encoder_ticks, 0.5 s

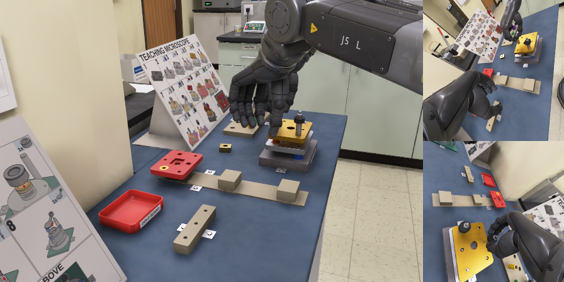R joints 110 31 -101 111 78 -53 42, 458 0 131, 0 0 -100, 71 70 0, 18, tips 14 29 124, 24 61 125, 6 64 125, -10 41 58, -21 41 52. L joints 139 77 -119 114 111 -63 -11, 419 300 202, 0 0 -100, -71 71 0, 36, tips 15 -21 124, 21 -72 125, 4 -72 125, -12 -73 122, -27 -75 109. Torso joints 258. Base. Camera 265 906 439, 36 -85 -40, -92 -38 -2
3297,2400,900,3307,2932,1442,2530,18,14,29,124,24,61,125,6,64,125,-10,41,58,-21,41,52,3625,2926,693,3340,3311,1328,1923,36,15,-21,124,21,-72,125,4,-72,125,-12,-73,122,-27,-75,109,258,0,0,2048

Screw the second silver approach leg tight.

3361,2223,868,3292,2853,1078,3260,3,16,42,120,23,55,123,6,56,122,-10,41,57,-21,42,52,3631,2925,697,3340,3314,1322,1926,36,15,-21,124,21,-72,125,4,-72,125,-12,-73,122,-27,-75,109,254,0,0,2048
